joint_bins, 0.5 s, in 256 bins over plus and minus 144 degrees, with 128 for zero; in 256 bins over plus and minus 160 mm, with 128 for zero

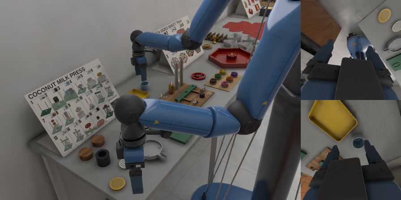R joints 40 22 67 0 -90 -61, 454 -528 109, -1 1 -100, 35 -93 -1, 73. L joints 10 11 102 0 -113 -10, 484 284 212, 0 0 -100, 0 -100 0, 94. Torso joints 831. Base. Camera 448 806 788, -2 -84 -54, -100 6 -6

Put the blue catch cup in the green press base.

131 131 119 128 135 122 198 128 128 128 128 128 128 255 128 128 128 128
